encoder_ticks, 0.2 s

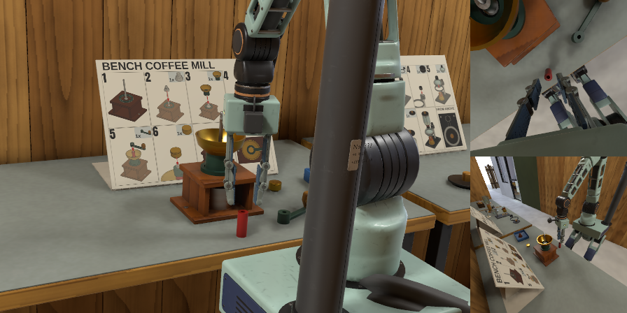R joints -8 9 -13 130 3 41 16, 370 -25 90, -1 0 -100, -38 -92 0, 38. Torso joints 248. Base. Camera -557 526 506, 83 -47 -31, -47 -88 7
1960,2150,1904,3533,2081,2518,2226,38,248,0,0,2048

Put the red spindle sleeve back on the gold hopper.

1960,2152,1905,3534,2082,2513,2225,38,248,0,0,2048
